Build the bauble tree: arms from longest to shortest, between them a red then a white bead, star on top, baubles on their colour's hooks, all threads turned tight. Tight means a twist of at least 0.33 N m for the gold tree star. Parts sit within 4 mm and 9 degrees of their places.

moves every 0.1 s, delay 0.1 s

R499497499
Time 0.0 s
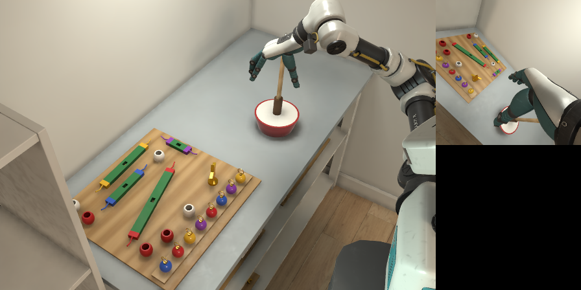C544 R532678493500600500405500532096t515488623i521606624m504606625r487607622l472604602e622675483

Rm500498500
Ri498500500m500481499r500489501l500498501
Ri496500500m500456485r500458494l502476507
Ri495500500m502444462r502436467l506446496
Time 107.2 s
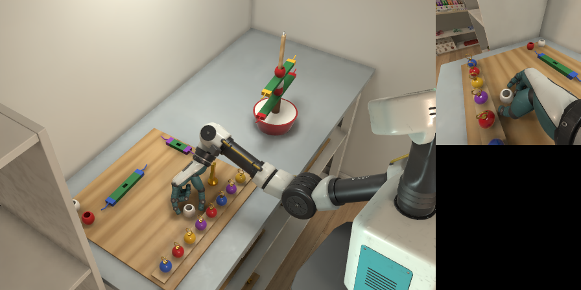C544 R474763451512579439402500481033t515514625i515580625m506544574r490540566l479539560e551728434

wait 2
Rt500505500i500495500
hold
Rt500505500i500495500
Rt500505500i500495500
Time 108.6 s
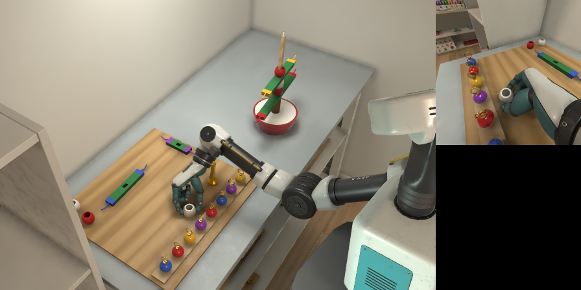C544 R474763451512579440402500481018t515524624i515570625m506544572r490540564l479539557e551728434

R502474501500501500500m500500497r500500497l501501497
R505464504500502500500t502517496i502483495m500500497
R510457513501505501500m500500497r500500497l500500498
R517455523502508501500
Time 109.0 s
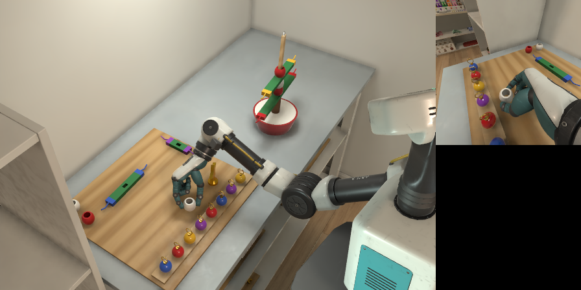C544 R475752452511579439401500483018t515523624i515569625m506544568r490540560l479540554e551728435

R522456531502510501500m500500497r500501497l500500498
R525458534502511501500
R526457535502512501500m500500497l500501498
R527458535502512501500
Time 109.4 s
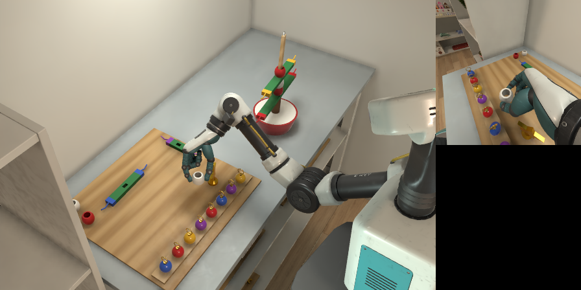C544 R483735465500581441400498497018t515523624i515569625m506544565r490541557l479540552e558729444

R527459536502512500500m500501498r499501499
R527460536502512500500
R527460536502512500500
R528461536502512501500r500502499l500501500
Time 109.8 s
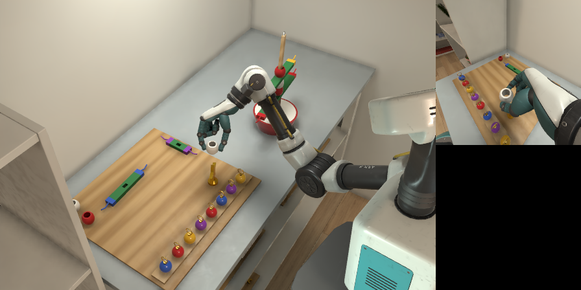C544 R493720480490583445401498514018t515523624i515569625m506545563r490542557l478541551e565726456

R529462536501512500500
R529463537501512500500
R529463537501512500500
R530464537501512500500
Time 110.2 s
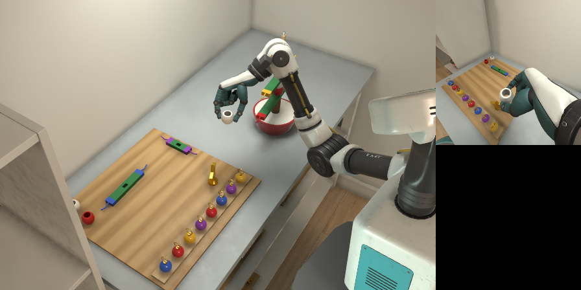C544 R504705496481584449405497531018t515523624i515569625m506545563r490543556l478542551e575718469

R530465537500512499500
R531465538500512499500
R531467538500512499500
R532467538500513500500
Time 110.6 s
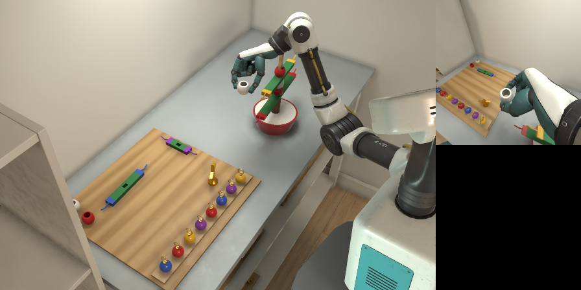C544 R516692512473584453411498546018t515523624i515569625m506545563r490543556l478542551e584708478

R532468538500513500500
R532468538500513500500
R533468539499513500500
R533469539498514500500
